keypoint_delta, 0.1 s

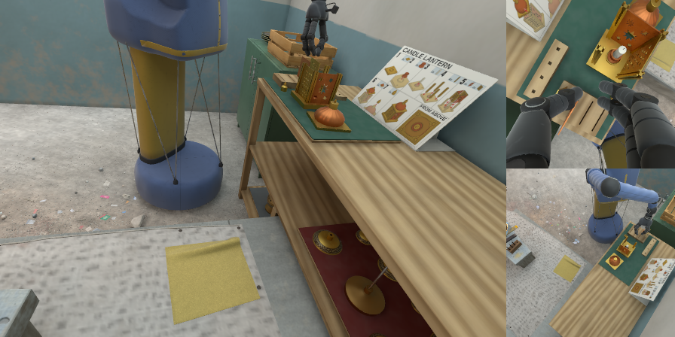R 295 202 1165, 16 96 -25, -75 -5 -66, 26, tips 0 -25 176, 15 23 178, -15 23 178. Camera 1191, 10 59 80, 99 -16 0

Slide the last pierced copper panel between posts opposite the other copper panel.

R501501536490500486489500502t500500500i500500500m500500500
